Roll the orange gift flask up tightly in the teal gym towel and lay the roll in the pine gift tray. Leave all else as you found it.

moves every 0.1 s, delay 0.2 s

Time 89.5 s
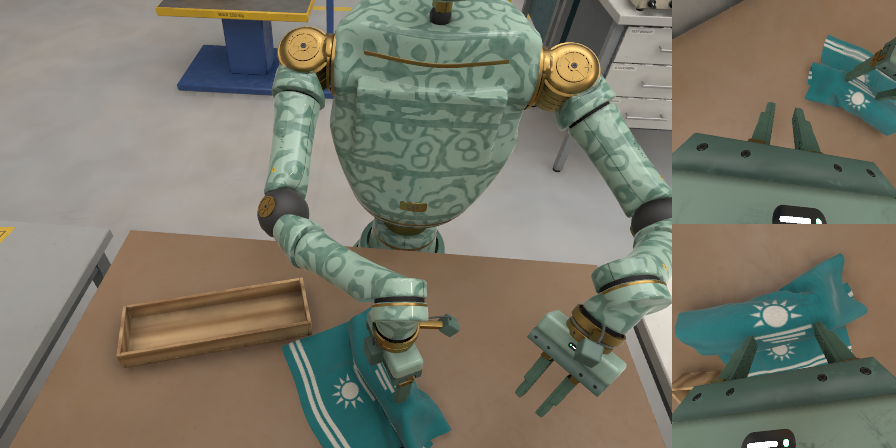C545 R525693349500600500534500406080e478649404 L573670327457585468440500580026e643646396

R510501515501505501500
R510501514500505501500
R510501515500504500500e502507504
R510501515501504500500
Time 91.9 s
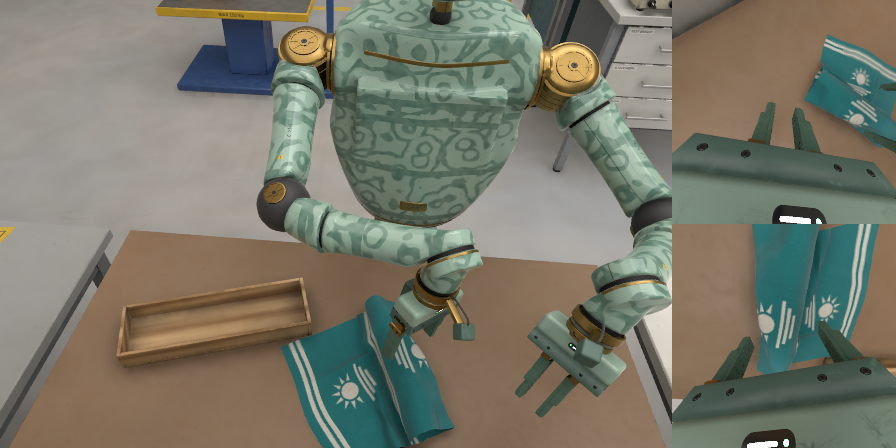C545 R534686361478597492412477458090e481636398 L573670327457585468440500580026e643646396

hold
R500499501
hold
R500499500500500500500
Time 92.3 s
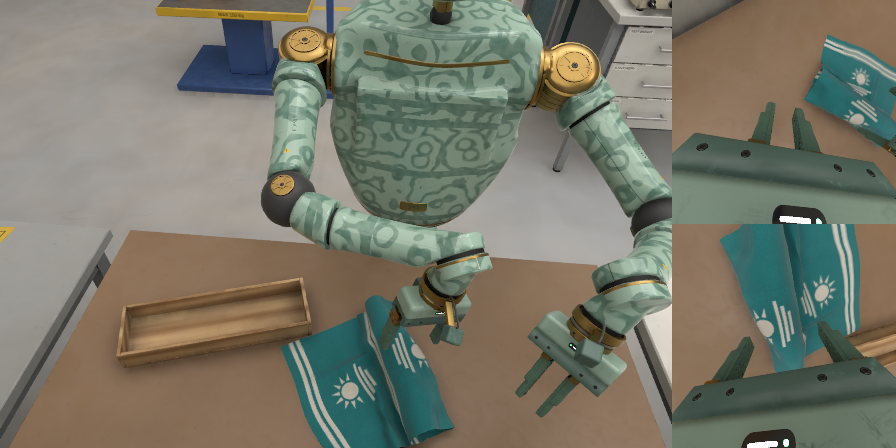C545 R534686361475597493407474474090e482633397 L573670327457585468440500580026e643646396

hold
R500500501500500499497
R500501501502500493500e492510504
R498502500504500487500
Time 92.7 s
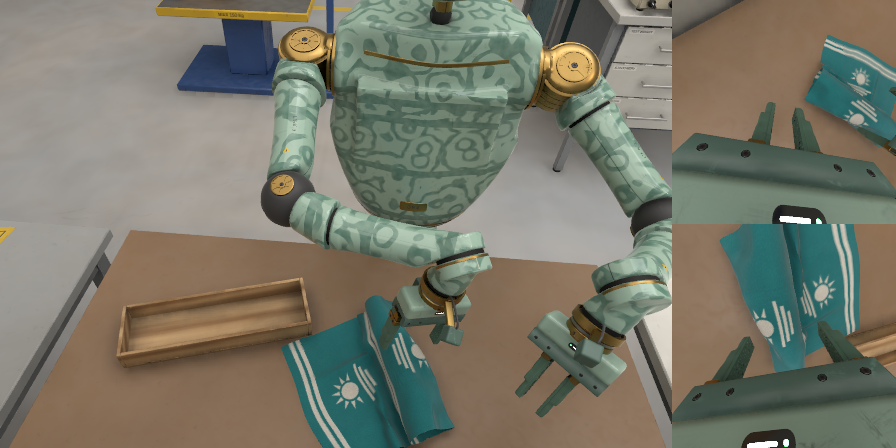C545 R534686361477597494407476474087e482633397 L573670327457585468440500580026e643646396

R494503499504500484500
R492503498504500483495
R491504498505500482500
R491505498505500482500
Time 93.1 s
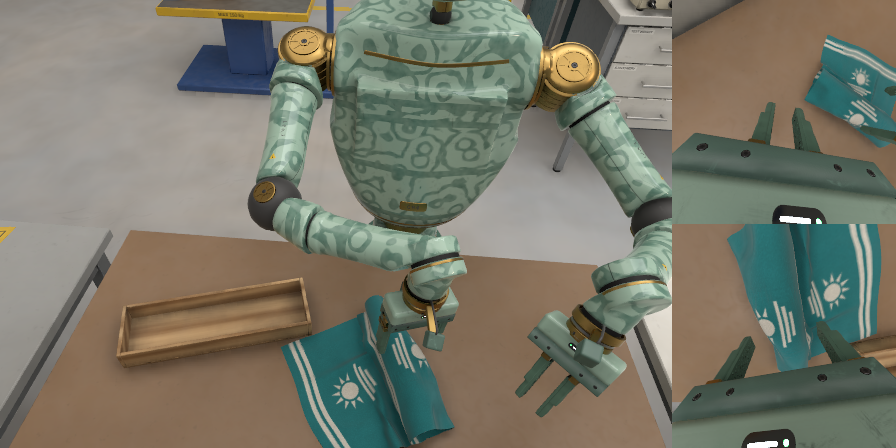C545 R532687361497600500404497473082e473640401 L573670327457585468440500580026e643646396

R492507498504500482500
R494509498504500482496
R497512499504500484500
R500515500503500487500
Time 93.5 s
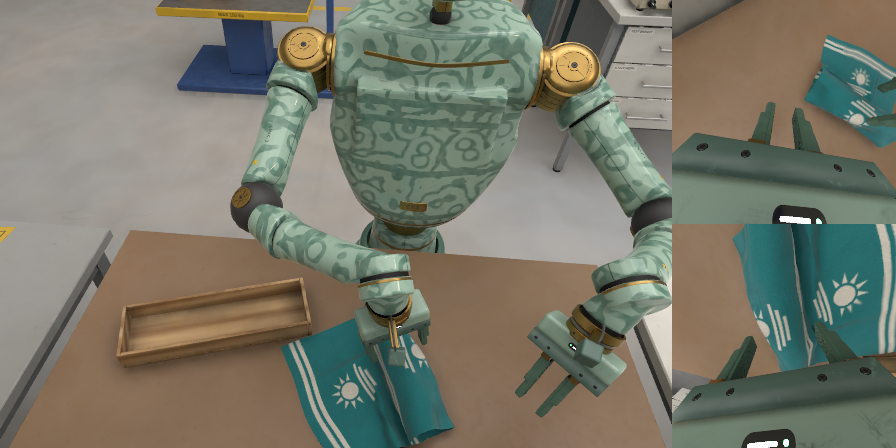C545 R529690360524597507407525474078e465648407 L573670327457585468440500580026e643646396

R504519502502501492500
R507521503
R508520503500500500500e510513505
R507515502
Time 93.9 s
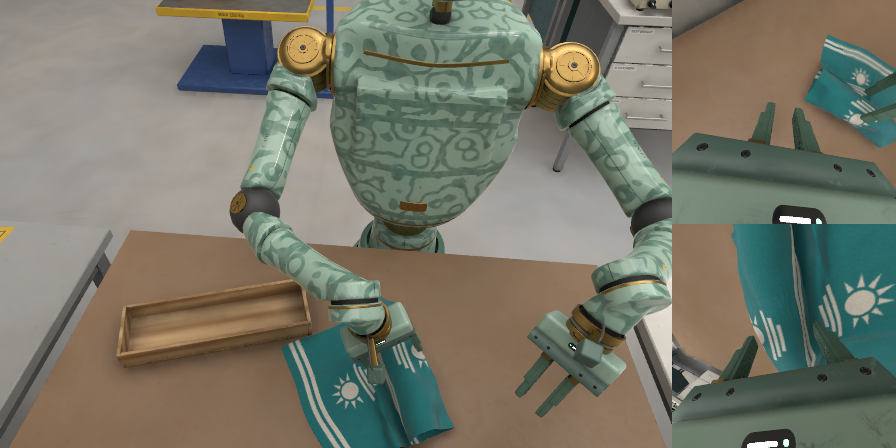C545 R530698360536592511411538475078e465654411 L573670327458585468440500580026e643646396

R504508501
hold
R500500501
R500500501500500500490
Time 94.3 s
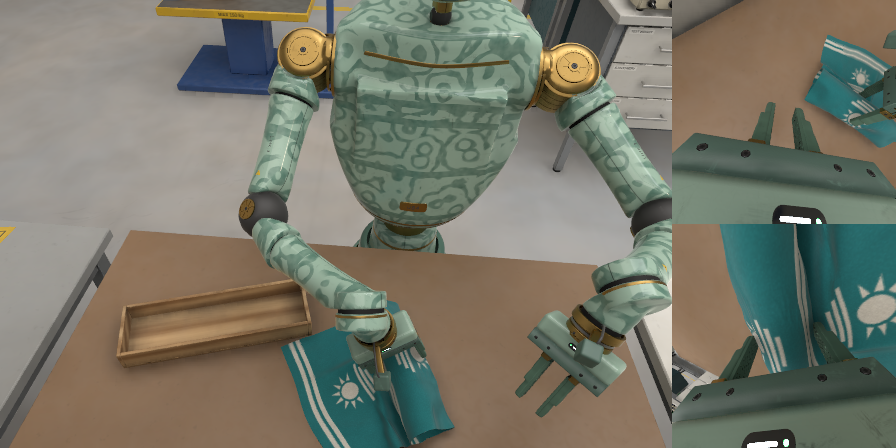C545 R532702361536593511411538475078e468657412 L573670327457585468440500580026e643646396

R500500501500500500490
R500499500500500500490
R500499500499500500490
R500499500499500500490
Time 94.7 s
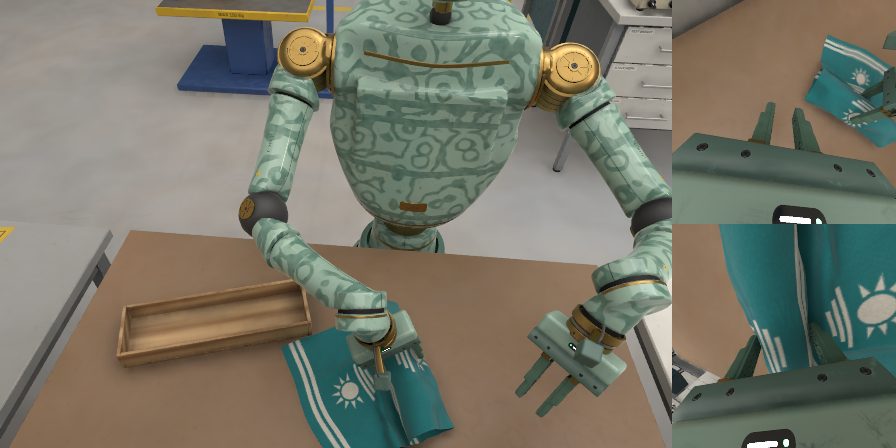C545 R532703361536593511411538475062e468657412 L573670327457585468440500580026e643646396

R500499501500500500490
R500499501500500500490
R500499501500500500490
R501498501500500501500
R504492502498498507500
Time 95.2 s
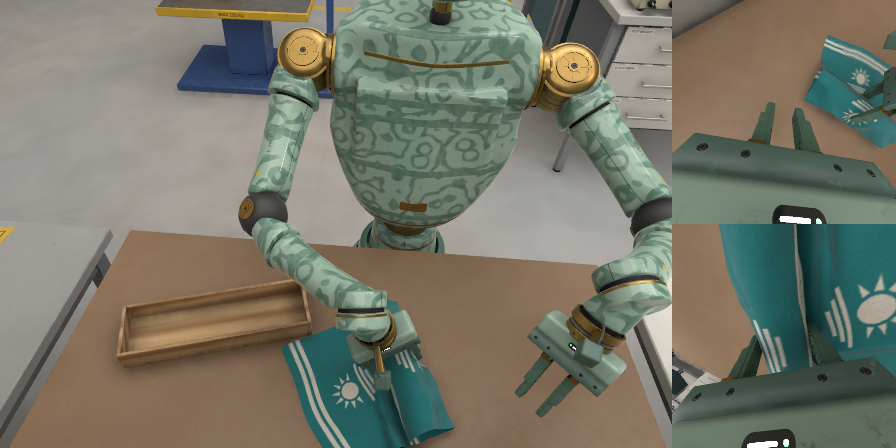C545 R532703361536593510411537475061e468657412 L573670327457585468440500580026e643646396

R508486504496497514500
R511488506494495517500
R511492506494492517500
R510495506494490516500
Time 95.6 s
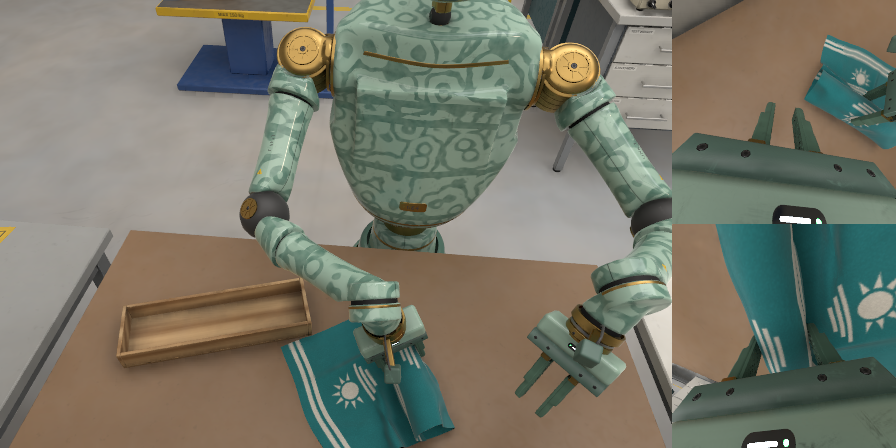C545 R534699362523597507407524471061e471653408 L573670327458585468440500580026e643646396

R510496506494489514500
R510498507494488513500
R510498507494486511500
R509498507494484509500
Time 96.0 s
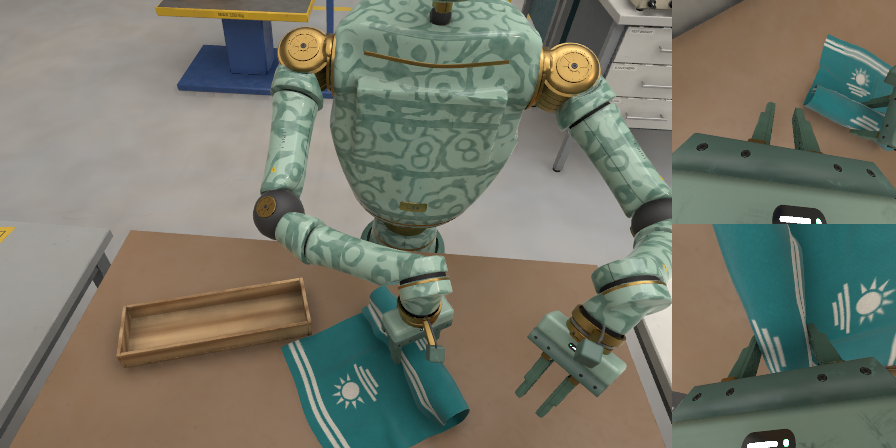C545 R539697364500600499410499456061e479648404 L573670327458585468440500580026e643646396

R509499507494483508500
R508500508494483507500
R508500507494483506500e506505503
R508499508495482505500
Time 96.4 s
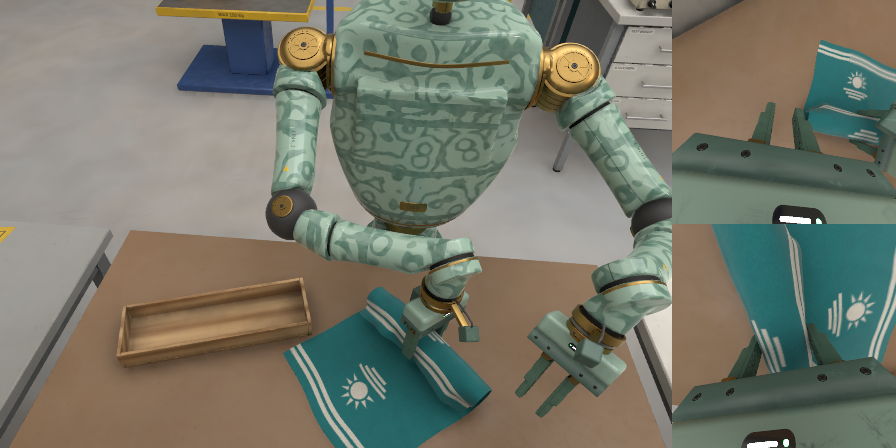C545 R543697367487598488424483437061e483648403 L573670327457585468440500580026e643646396

R507499508495482505500
R506500509495482504500
R505500510496482503500
R505500511496481502500
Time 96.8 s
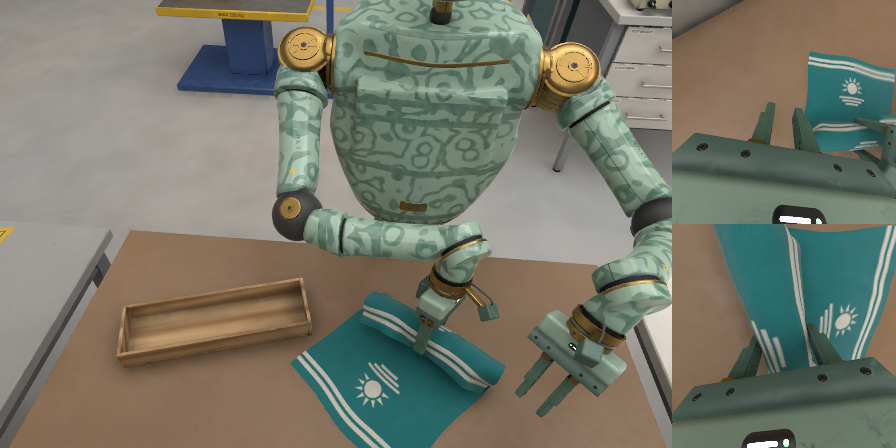C545 R546698371485596475448471420061e485650404 L573670327457585468440500580026e643646396

R505500511496481502500
R504501513496481502500
R504501516496482502500
R504502524496485501500
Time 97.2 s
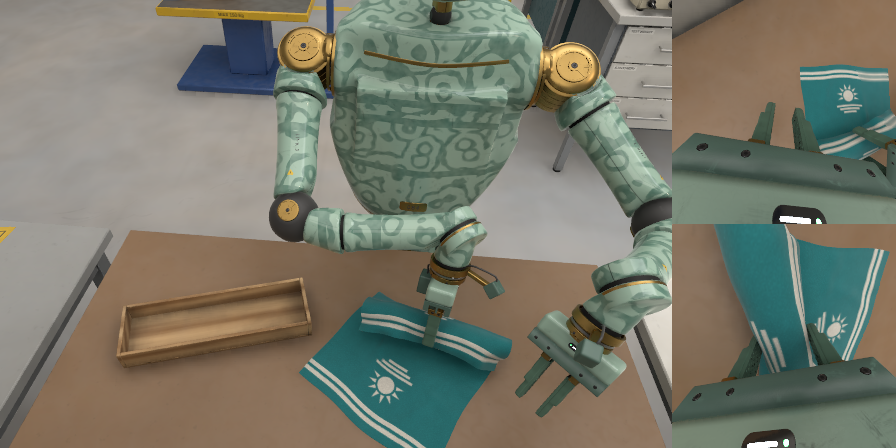C545 R548698375490594467470465411061e482652406 L573670327457585468440500580026e643646396

R504502530496489501500
R503502532497494501500
R502502530498498501500
R501502520
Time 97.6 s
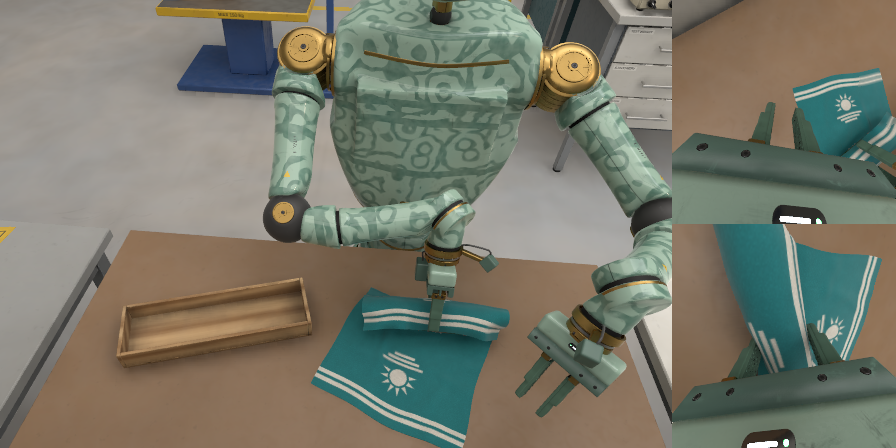C545 R550699387496591459490459409061e480655408 L573670327457585468440500580026e643646396

R501500508
R500499502500500500500
hold
hold
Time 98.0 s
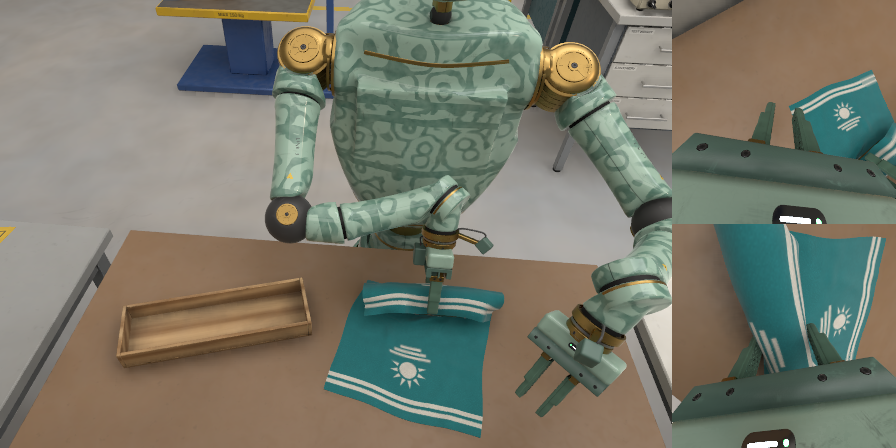C545 R550700392495591458490458410061e481656408 L573670327457585468440500580026e643646396

hold
hold
hold
R499500507504504499500
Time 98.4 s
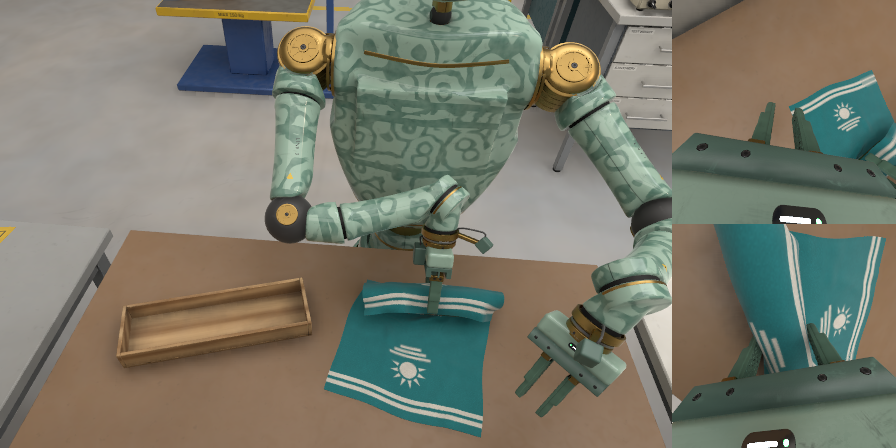C545 R550700392496591458490458410061e480656408 L573670327457585468440500580026e643646396

R499500514509507498500e501503502
R499500517512509498500
R498501517512509498500
R499502517511507498500
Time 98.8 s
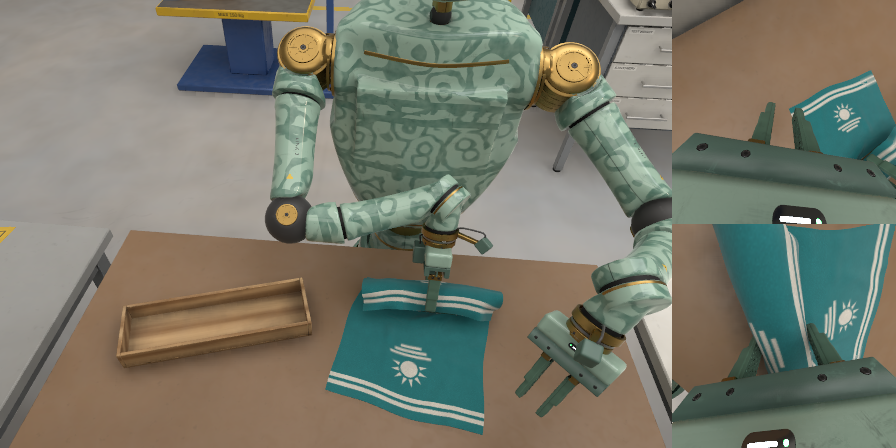C545 R549700397494595469482469407061e481657409 L573670327457585468440500580026e643646396

R501502517511505497500
R502503516510503497500
R502503514508501498500
R502502509505500499500
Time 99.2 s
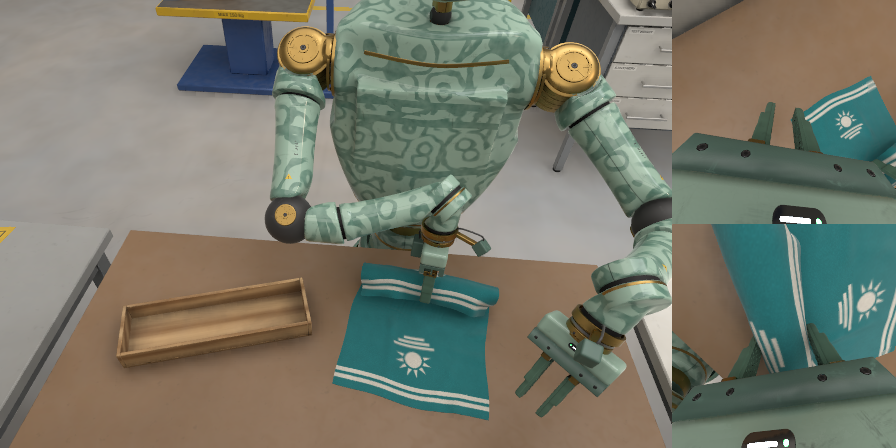C545 R550702404496599485473485405061e480657409 L573670327457585468440500580026e643646396

R501501504
hold
hold
R500500504502497499500
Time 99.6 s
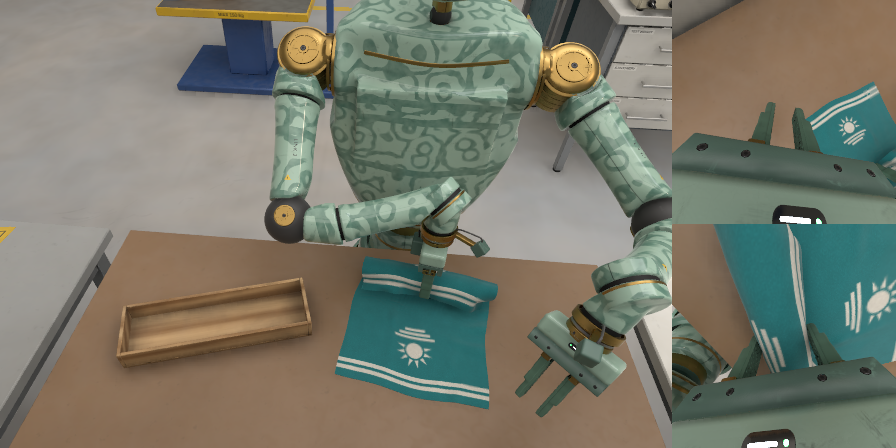C545 R550702406497599490473489404061e480657410 L573670327457585468440500580026e643646396

R500500507504495498515
R500500505503496499500
hold
hold
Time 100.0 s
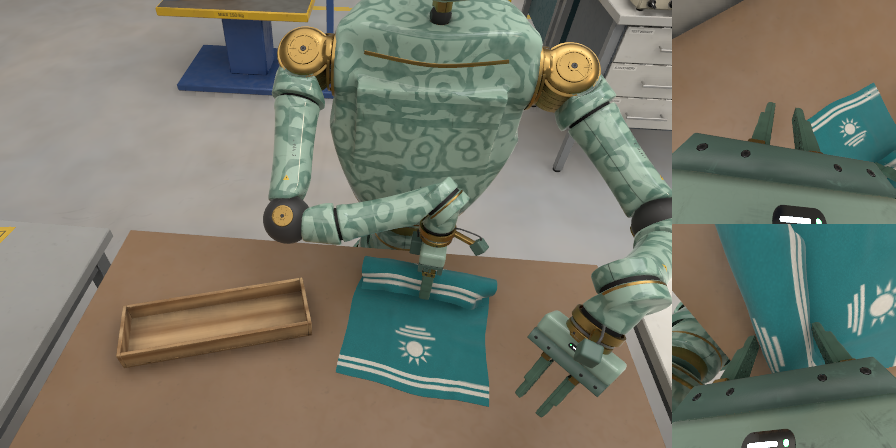C545 R550702408498600493477493403076e479658410 L573670327457585468440500580026e643646396

R500496501
R500479502e502487490
R501464503500501500487e504473481
R503469504501506500500e505473482
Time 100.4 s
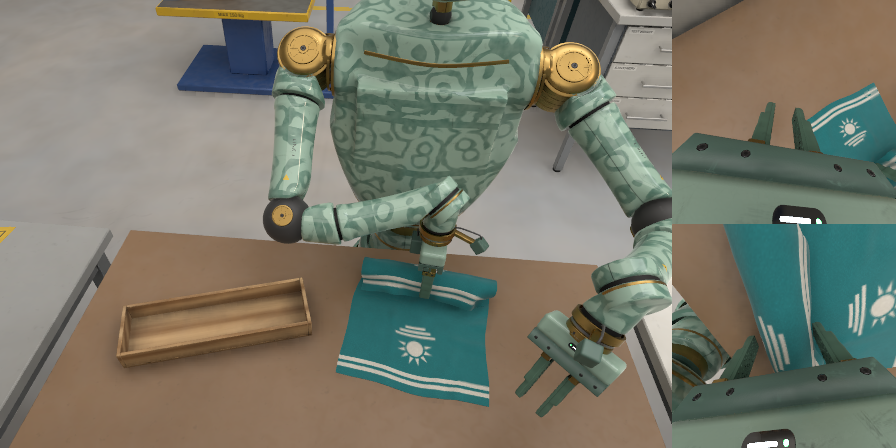C545 R550697408499600493477493403074e479656408 L573670327457585468440500580026e643646396

R504482504502512499487e505482489
R505493504502516499500e505491494
R506497504502517499487e505494496
R506499504503517499500e504496497
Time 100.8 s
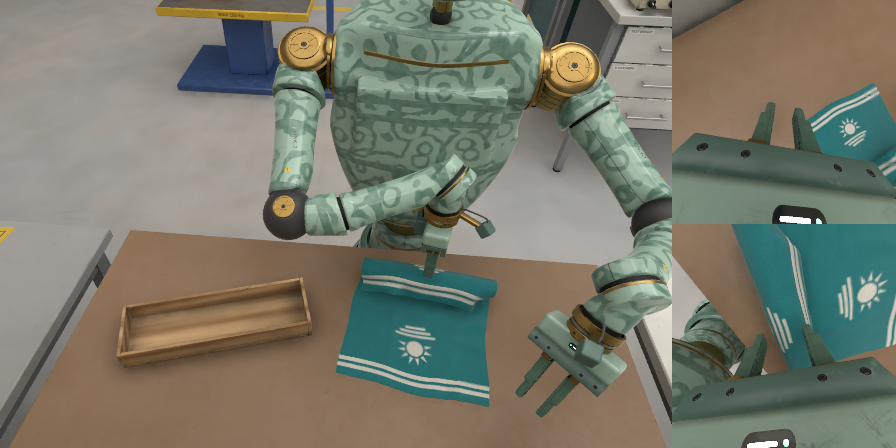C545 R552690409499600495463495407050e481648403 L573670327457585468440500580026e643646396

R505499503503515499500e503499499
R502500502501509500500e503509505
R501500501500503500500e503519511
R500500501e504523513
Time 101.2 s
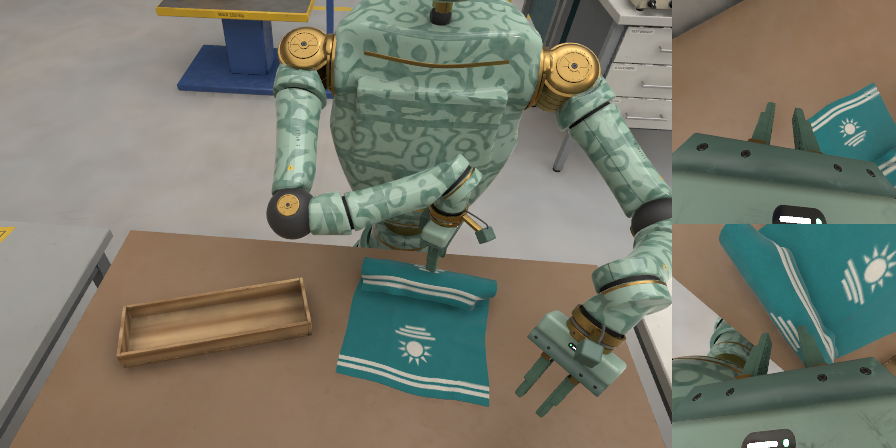C545 R553690410499600499445498417037e483648403 L573670327457585468440500580026e643646396

R500500501500501500487e505521513
R502500502501507500500e505514510
R504499503501511499500
R503500502501509499500e503503502
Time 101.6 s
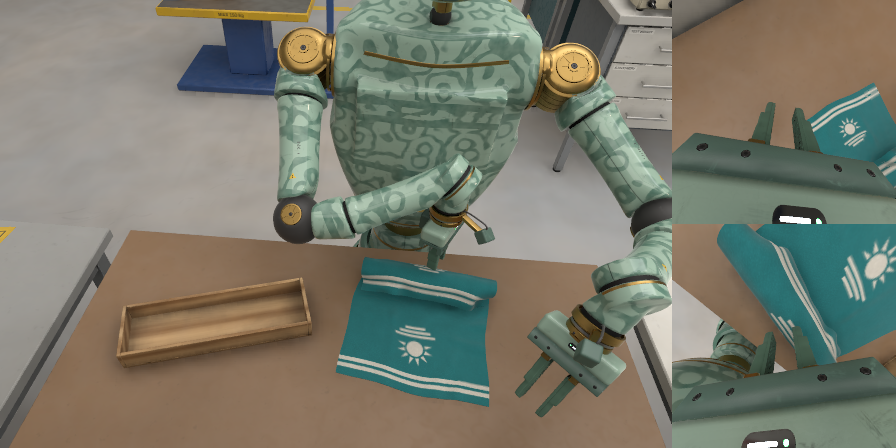C545 R554690411500600500439500421024e485656408 L573670327457585468440500580026e643646396

hold
Re502503502
hold
hold
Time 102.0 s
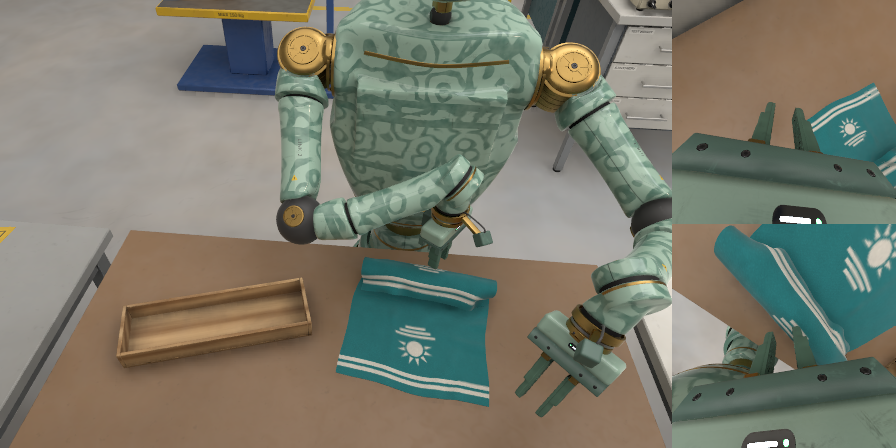C545 R555690411500600500434500424024e486657409 L573670327457585468440500580026e643646396

hold
R499506498
R498511496e496503503
R498510493e495499499
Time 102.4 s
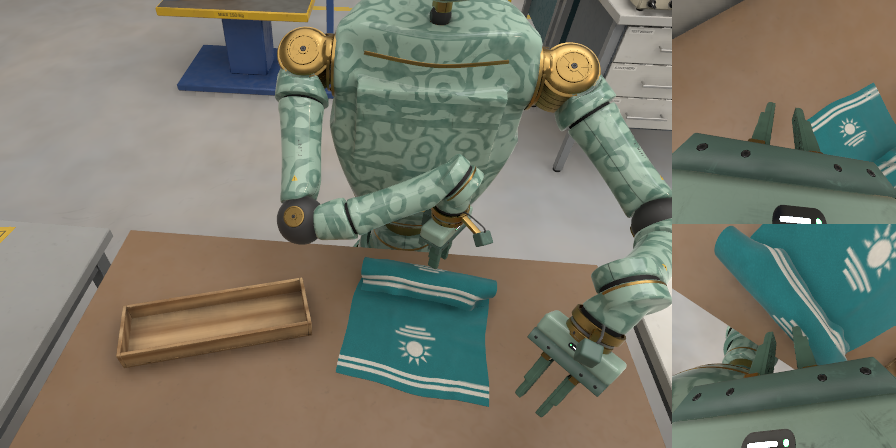C545 R555691411500600500435501424024e486658410 L573670327457585468440500580026e643646396

R497505489e495495497
R495502479e494494496
R493502468e494498499
R491502461e496501501
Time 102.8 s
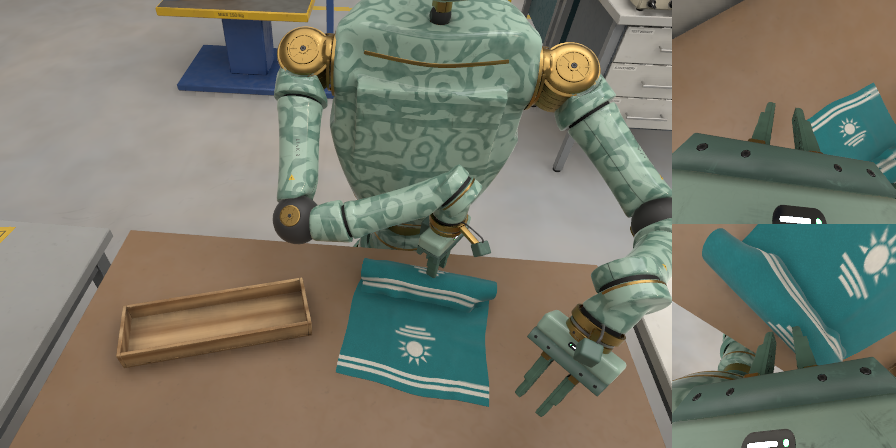C545 R553693403500600500435500424024e483656408 L573670327457585468440500580026e643646396

R490501460e497502501
R491501466e499501501
R493501473e501501501
R496501484
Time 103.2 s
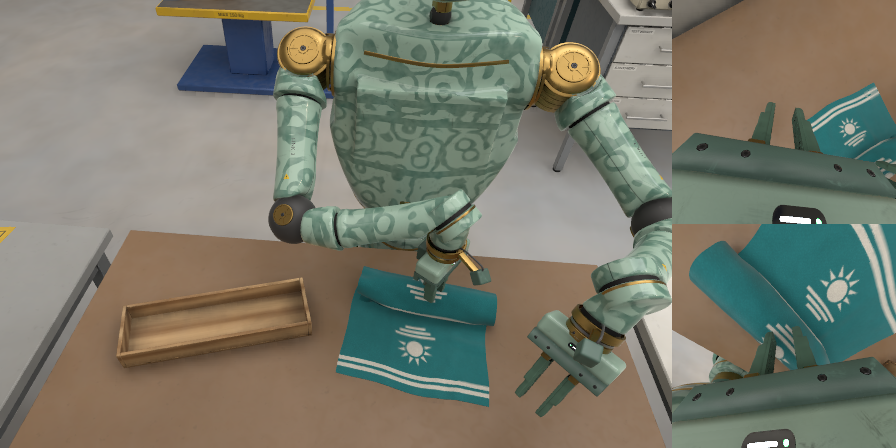C545 R549693388500600501435501424024e482656408 L573670327457585468440500580026e643646396

R498501495
hold
hold
R500495499
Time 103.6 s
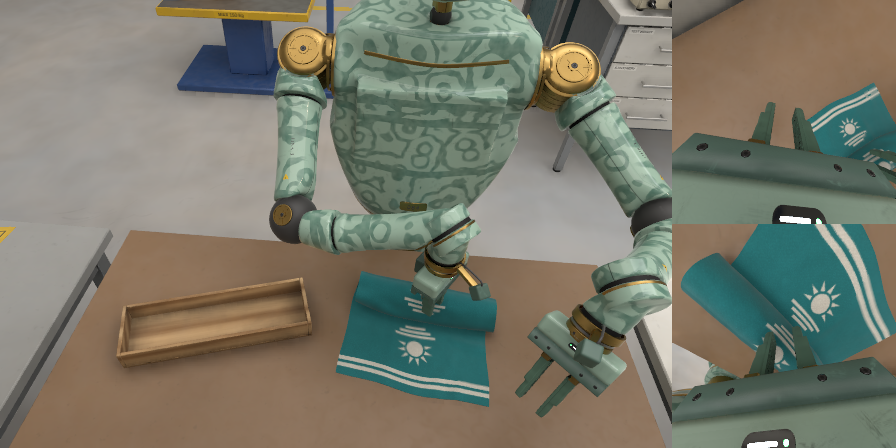C545 R549693385500600501435501424024e482656408 L573670327457585468440500580026e643646396

R500490502
R505491521
R509496539e499498499
R508503534e502504503
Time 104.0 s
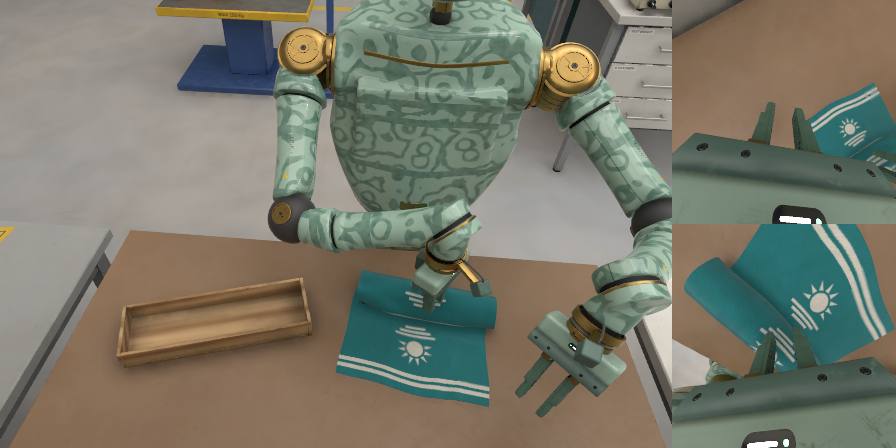C545 R549691389500600501435500424024e482654407 L573670327457585468440500580026e643646396

R505508518e502508505
R501508503e501507504
R498505492e500504503
R495502479e500502502
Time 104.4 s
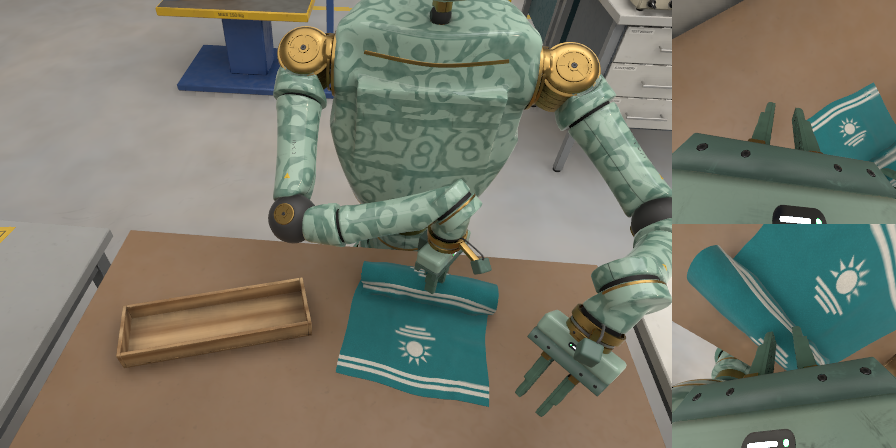C545 R552693397500600500435500424024e482656408 L573670327457585468440500580026e643646396

R492501468e501501501
R490500462e502500499
R490499461e504498498
R492499466
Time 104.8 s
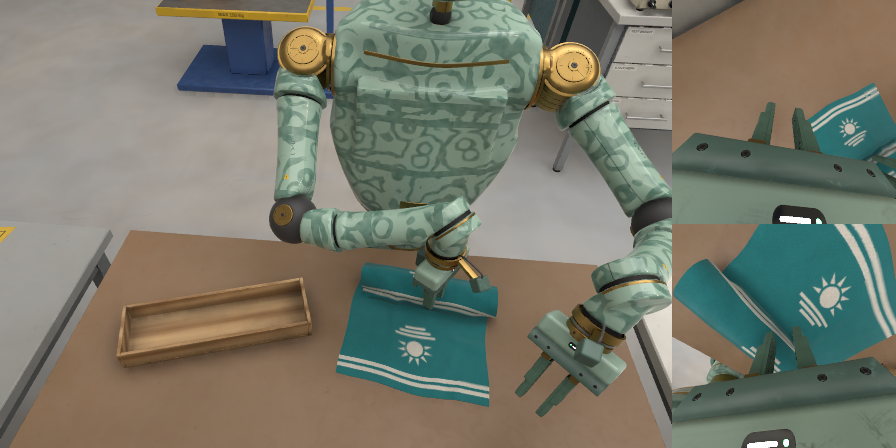C545 R548694383500600501435501424024e483657408 L573670327457585468440500580026e643646396

R494498473
R496493484
R499489496
R505491520
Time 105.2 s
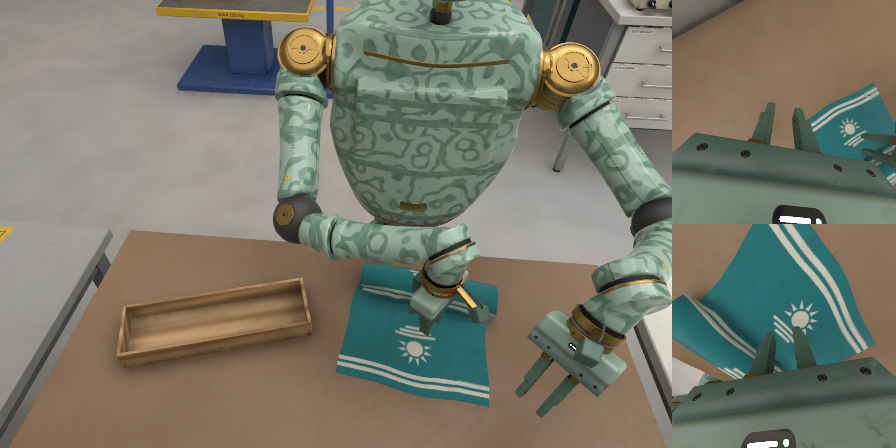C545 R546693373500600501435501424024e484654407 L573670327458585468440500580026e643646396

R509496540e493502502
R508503535
R504509519
R501508503
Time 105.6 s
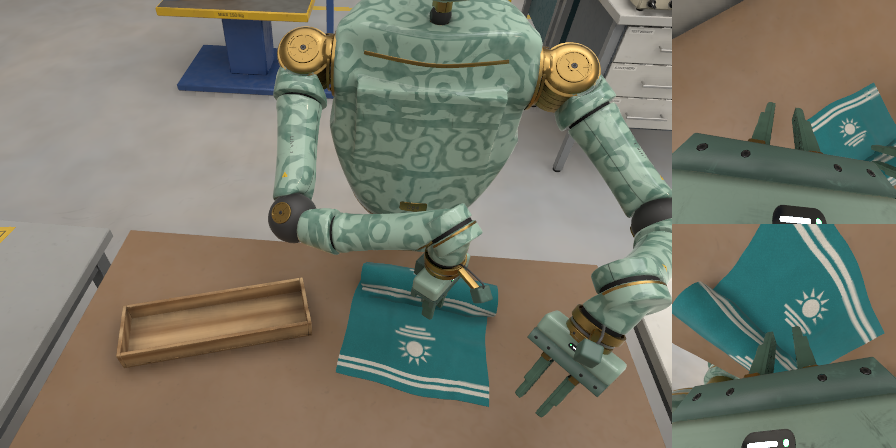C545 R549692385500600500435500424024e482655407 L573670327457585468440500580026e643646396

R498505492
R495501480
R492500469e506500499
R491500461
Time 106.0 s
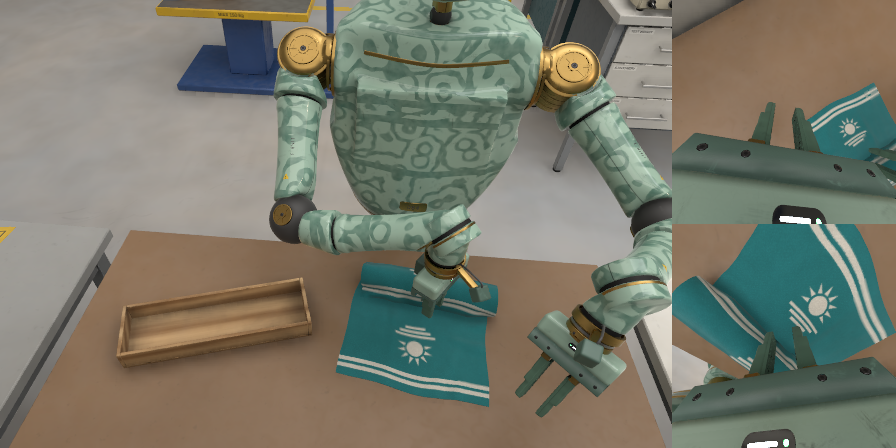C545 R548694382500600501435500424024e483656408 L573670327457585468440500580026e643646396

R491500461
R491499466
R493499474
R496499485
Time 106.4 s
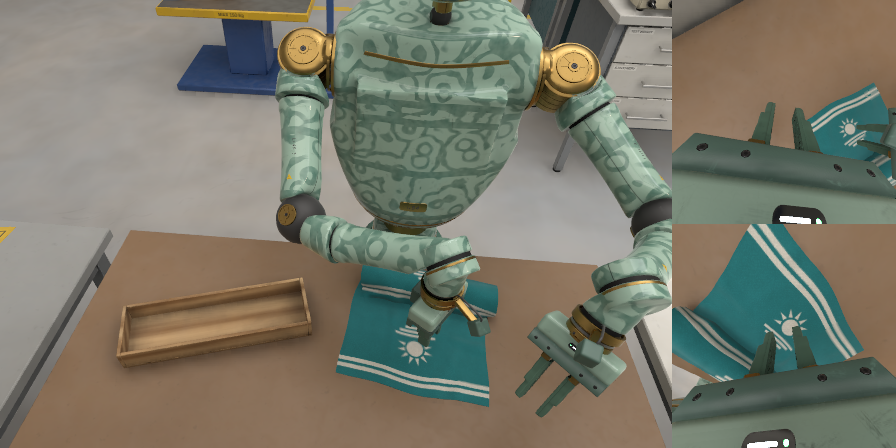C545 R544694366500600502435501424024e487654406 L573670327458585468440500580026e643646396

hold
hold
hold
hold
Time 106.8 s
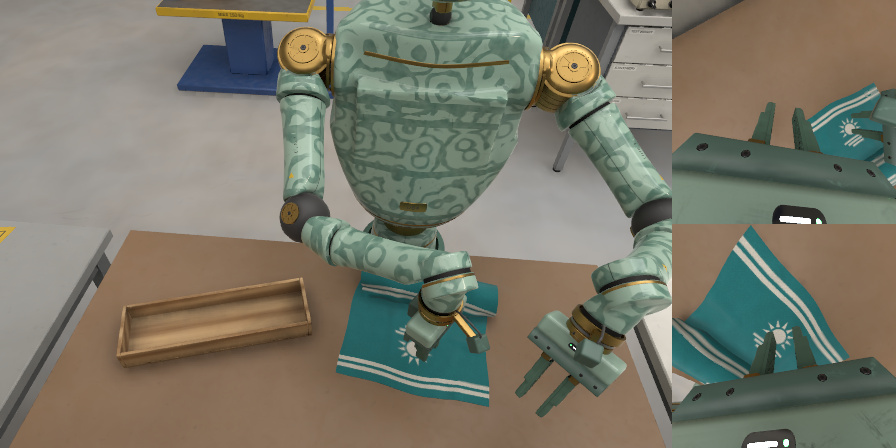C545 R543694362500600501435500424024e488653406 L573670327457585468440500580026e643646396

hold
R501493513 L498505522502504495500
R501487527 L496512543505507491500
R499489535e482503504 L495514552505509489500
R497496538 L495514552506509488500
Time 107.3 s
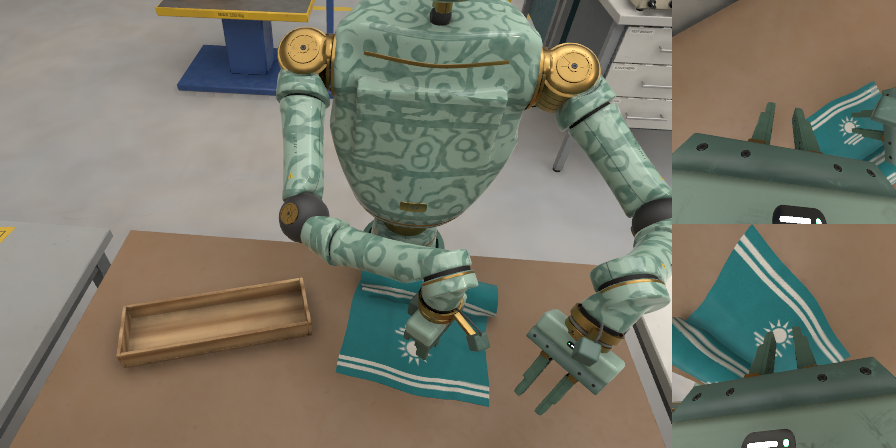C545 R544691367500600500435500424024e484653406 L572672336462588473444501583026e645646397

R497500539 L496515551506509488500
R496501539 L496515551506509488500e500501500
R496501540 L496514552506509488500
R496501540e486502504 L495514552506509489500
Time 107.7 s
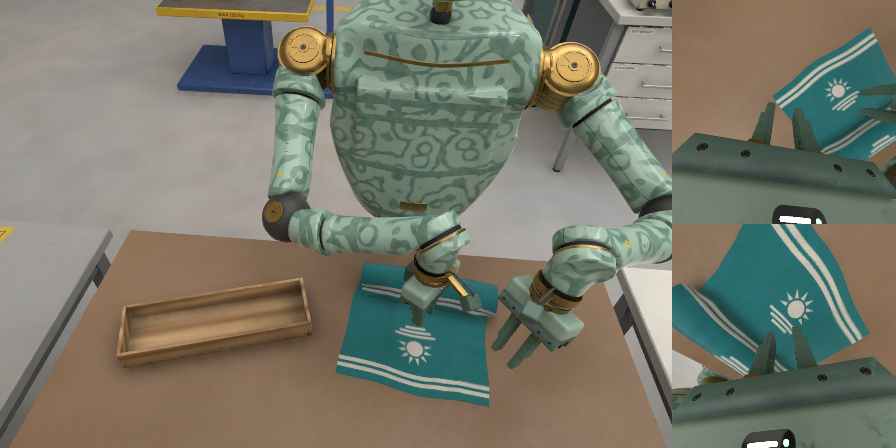C545 R542690381500600500435500424024e476654408 L571678354473595482454503588026e647645398

R497500540e489502504 L496514551506508489500
R497501540e491500503 L497514551507508488500
R496501540e492499502 L497513551507509488500
R497501537e494500501 L496512548506509489500
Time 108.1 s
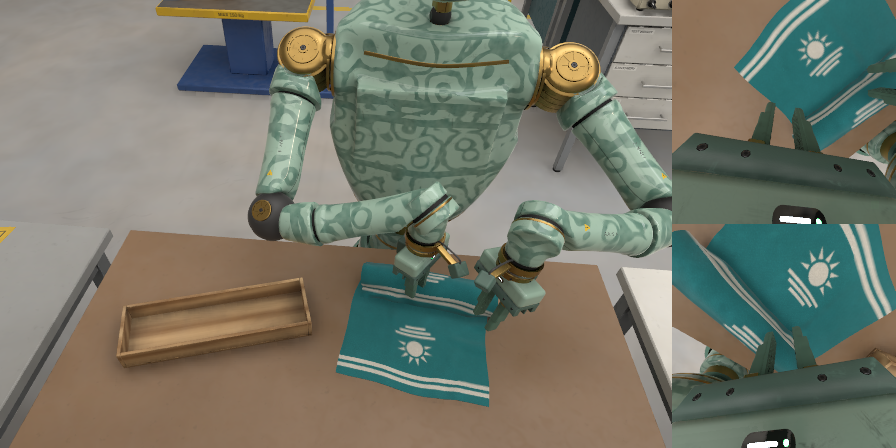C545 R541690398500600500435500424024e471655409 L569684376487599493465502594026e644645396

R498505524e497504503 L498507530503505493500
R499509508e499507506 L500502511501502497500
R499507498e500506506 L500500502
R498504492e499504504
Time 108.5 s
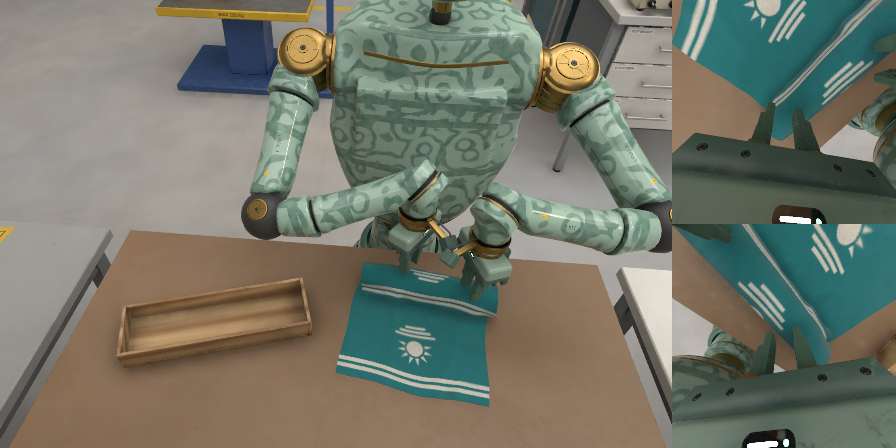C545 R540692410500600500435500424024e469656411 L567688391500600499474501597026e639644393

R495502480e498503503
R492502470e497502503
R491502463e498502502
R491501462e500502501
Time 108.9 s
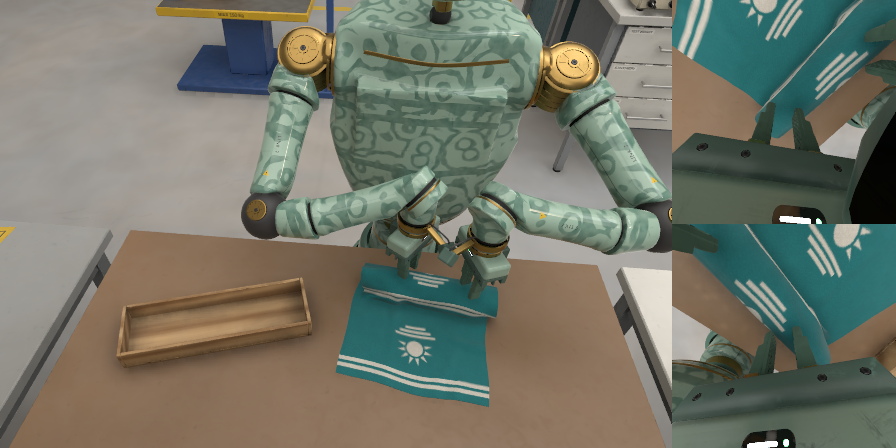C545 R538693402500600501435501424024e468657412 L567688391500600500475500597026e639644393

R492502468
R494502476
R496502487
R499502496
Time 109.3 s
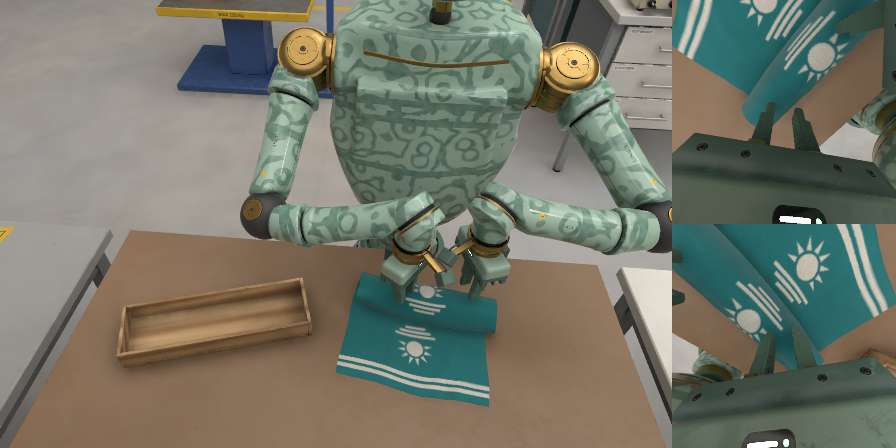C545 R535693389500600501435501424024e469657411 L567688391500600500475500597026e639644393

hold
hold
hold
hold
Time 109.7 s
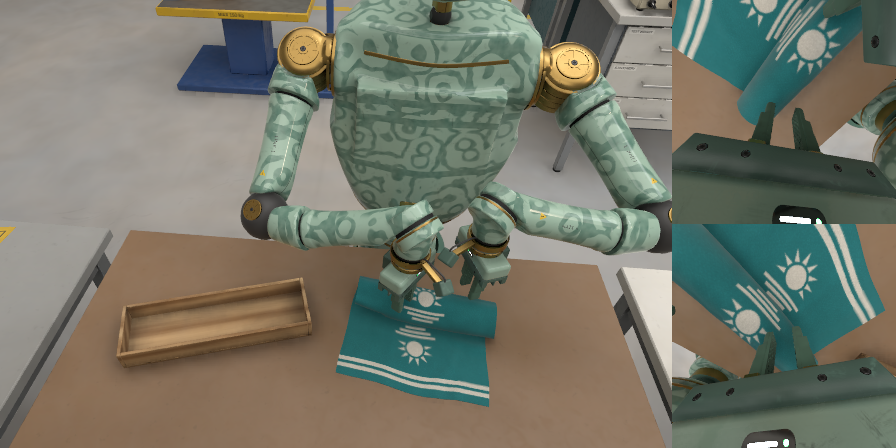C545 R534693387500600501435501424024e469657411 L567688391500600500475500597026e639644393

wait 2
L500506499
L499512499
L499512499
L500508500
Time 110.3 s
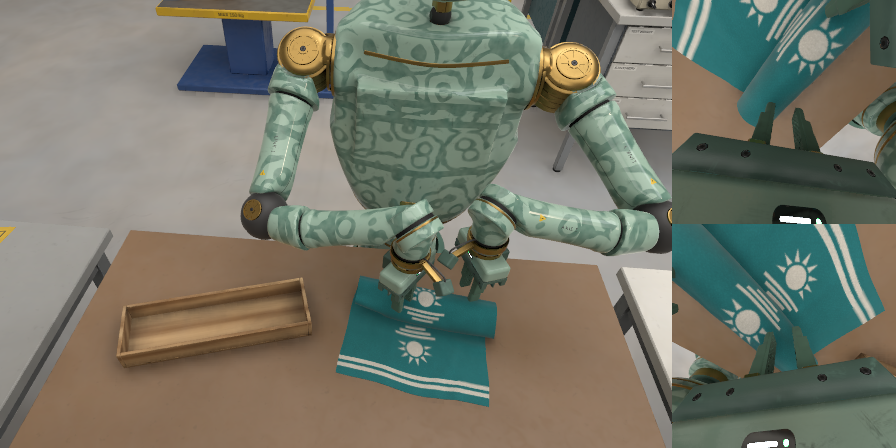C545 R534693387500600501435501424024e469657411 L567691391500600500475500597026e639646394

hold
L500504501501500500500
hold
hold
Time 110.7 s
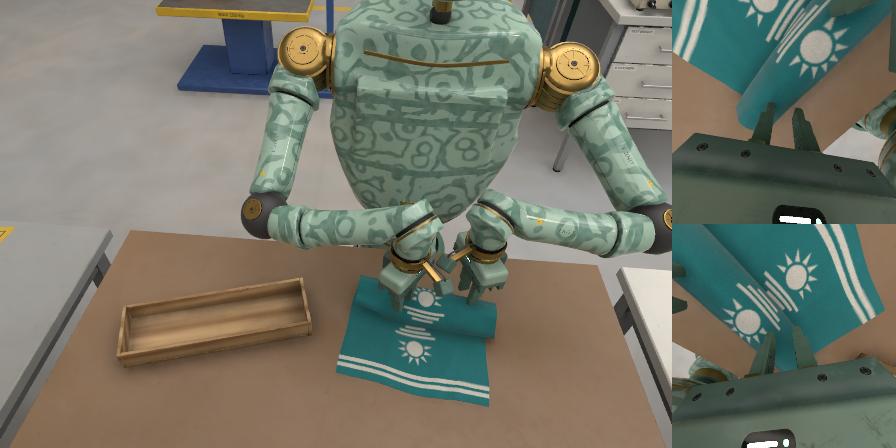C545 R534693387500600501435501424024e469657412 L567692391500600499475501597026e639647395

R500500500
R499496497 L499503498
R499492495 L498503492
R500491498 L495503480
R501492503 L493503470
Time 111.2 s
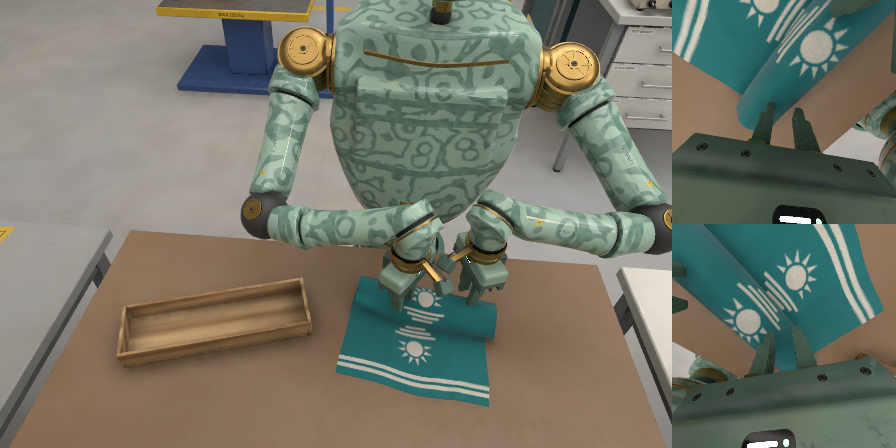C545 R534692386500600501435501424024e468655410 L567692390500600499475501597026e639647394

R501496506 L491503464e487503496
R501500507 L491502463e485504496
R501504504 L493503469500500500497
R500508501 L495503476
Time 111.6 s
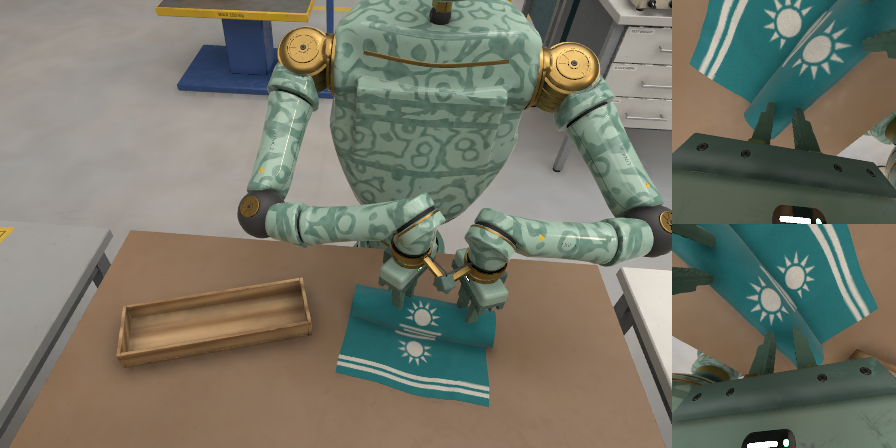C545 R534690388500600501435500424024e468654409 L564692377500600500475500597026e633647392

R500509501e503510507 L498502487
R500508500 L499502495
R500504496 L499498496
R498503491500500500500 L499493494
